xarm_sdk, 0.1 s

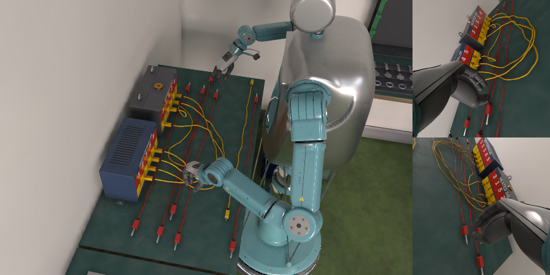R 352 -330 882, 9 -9 -99, 71 70 0, 19, tips 15 30 124, 23 64 125, 6 64 125. L 358 258 881, 17 8 -98, -71 70 -7, 19, tips 15 -30 124, 24 -64 125, 6 -64 125. Base. Camera 181 1093 2048, 11 -67 -73, -98 -19 3
right.set_servo_cartesian([351.7, -330.1, 881.7, 179.8, 7.1, 134.6])
right.set_gripper_position(170)
right.move_thumb(14.9, 29.6, 124.4)
right.move_index(23.4, 63.8, 125.1)
right.move_middle(6.4, 63.8, 125.3)
left.set_servo_cartesian([357.7, 258.3, 880.8, -176.1, 10.5, -133.8])
left.set_gripper_position(171)
left.move_thumb(15.1, -29.6, 124.4)
left.move_index(23.7, -64.1, 125.3)
left.move_middle(6.3, -63.8, 125.2)
base.move(0.0, 0.0, 0.0)

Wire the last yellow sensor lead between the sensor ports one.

right.set_servo_cartesian([317.3, -358.3, 877.7, 180.2, 6.8, 125.1])
right.move_thumb(15.2, 29.5, 124.0)
right.move_index(23.4, 63.7, 125.1)
right.move_middle(6.5, 64.5, 125.3)
left.set_servo_cartesian([321.4, 263.5, 877.7, -175.8, 9.4, -124.3])
left.move_thumb(15.3, -29.2, 124.3)
left.move_index(23.7, -64.7, 125.3)
left.move_middle(6.3, -63.7, 125.3)
base.move(0.2, 0.0, 0.0)
